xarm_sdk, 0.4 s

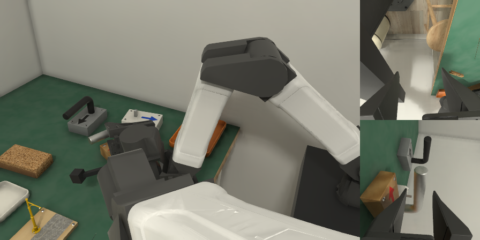R 602 -252 84, 70 -71 -10, 8 -6 99, 46. L 285 49 111, -5 -51 -86, 99 5 -9, 75. Camera 207 265 557, 32 -77 -56, -91 -40 4
right.set_servo_cartesian([602.3, -252.1, 83.9, 95.9, 0.9, 45.0])
right.set_gripper_position(523)
left.set_servo_cartesian([284.6, 49.4, 110.6, -173.9, 30.1, 96.0])
left.set_gripper_position(850)

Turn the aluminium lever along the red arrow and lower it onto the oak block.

right.set_servo_cartesian([572.2, -225.6, 92.3, 95.6, 0.7, 48.9])
left.set_servo_cartesian([284.6, 49.5, 110.6, -173.9, 30.2, 96.0])
